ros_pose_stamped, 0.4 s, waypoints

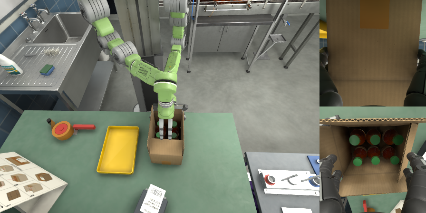R 563 83 226, 7 -1 -100, 98 -17 7, 126, tips 19 -78 144, 18 75 146, -18 75 145, -18 -78 145. L 479 98 116, 91 -16 -37, 18 98 0, 126, tips 18 88 138, 18 -86 138, -18 -91 135, -18 93 134. Base. Camera 939 44 897, -58 2 -82, 10 99 -5
right_pose: {position: {x: 0.5630, y: 0.0826, z: 0.2258}, orientation: {x: 0.764, y: 0.644, z: 0.023, w: 0.024}}
right_gripper: {position: 0.1261}
right_thumb: {thumb_x: 0.0186, thumb_y: -0.0782, thumb_z: 0.1441}
right_index: {index_x: 0.0184, index_y: 0.0754, index_z: 0.1455}
right_middle: {middle_x: -0.0184, middle_y: 0.0753, middle_z: 0.1453}
right_ring: {ring_x: -0.0184, ring_y: -0.0782, ring_z: 0.1446}
left_pose: {position: {x: 0.4795, y: 0.0979, z: 0.1160}, orientation: {x: 0.073, y: 0.825, z: -0.049, w: 0.559}}
left_gripper: {position: 0.1261}
left_thumb: {thumb_x: 0.0184, thumb_y: 0.0877, thumb_z: 0.1380}
left_index: {index_x: 0.0184, index_y: -0.0865, index_z: 0.1383}
left_middle: {middle_x: -0.0184, middle_y: -0.0912, middle_z: 0.1352}
left_ring: {ring_x: -0.0184, ring_y: 0.0926, ring_z: 0.1345}
base: {forward: 0.0000, left: 0.0000, turn_left: 0.000}

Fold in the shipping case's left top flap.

right_pose: {position: {x: 0.5133, y: 0.0674, z: 0.2673}, orientation: {x: 0.761, y: 0.642, z: 0.060, w: 0.070}}
right_thumb: {thumb_x: 0.0186, thumb_y: -0.0783, thumb_z: 0.1440}
right_index: {index_x: 0.0184, index_y: 0.0777, index_z: 0.1446}
right_middle: {middle_x: -0.0184, middle_y: 0.0780, middle_z: 0.1447}
right_ring: {ring_x: -0.0184, ring_y: -0.0779, ring_z: 0.1438}
left_pose: {position: {x: 0.4809, y: 0.0976, z: 0.1155}, orientation: {x: 0.072, y: 0.826, z: -0.048, w: 0.557}}
left_thumb: {thumb_x: 0.0184, thumb_y: 0.0647, thumb_z: 0.1471}
left_index: {index_x: 0.0184, index_y: -0.0590, index_z: 0.1482}
left_middle: {middle_x: -0.0184, middle_y: -0.0725, middle_z: 0.1452}
left_ring: {ring_x: -0.0184, ring_y: 0.0795, ring_z: 0.1416}
base: {forward: 0.0002, left: -0.0001, turn_left: 0.000}
